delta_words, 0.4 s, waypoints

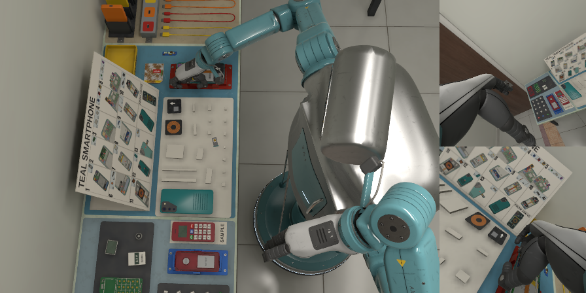R -150 1417 678, 1 99 -12, -100 1 -1, 29, tips 16 16 107, 16 78 107, 6 44 75. L 111 813 100, 0 100 0, 97 0 24, 96, tips 15 12 123, 21 -106 124, 4 -106 125. Base. Camera 2296, -3 95 32, 100 4 0

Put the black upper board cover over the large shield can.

R left 48 down 18 near 35 ccw 1t500500500i500500500m500500500 L right 0 B500500500
